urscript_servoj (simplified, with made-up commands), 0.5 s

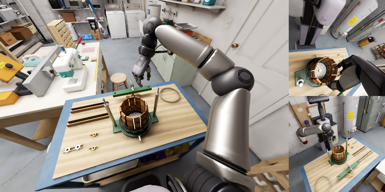R joints 122 40 81 79 -45 -100 -74, 464 -114 1217, 12 -21 -97, -47 85 -25, 21, tips 13 16 104, 13 63 106, 5 37 63, -8 34 56. Torso joints 827. Base. Head -16 47. Camera 128 -16 1500, 65 -19 -73, -27 -96 0
servoj([2.1360, 0.6987, 1.4060, 1.3830, -0.7830, -1.7489, -1.2879])
rq_move(188)
set_thumb([0.013, 0.016, 0.104])
set_index([0.013, 0.063, 0.106])
set_middle([0.005, 0.037, 0.063])
set_ring([-0.008, 0.034, 0.056])
set_torso([0.827])
set_base([0.000, 0.000, 0.0000])
set_head([-0.2760, 0.8242])

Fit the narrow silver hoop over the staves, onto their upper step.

servoj([2.1356, 0.6898, 1.4058, 1.3829, -0.7826, -1.7446, -1.2815])
rq_move(187)
set_thumb([0.012, 0.016, 0.104])
set_middle([0.006, 0.037, 0.063])
set_base([0.002, -0.100, -0.0041])
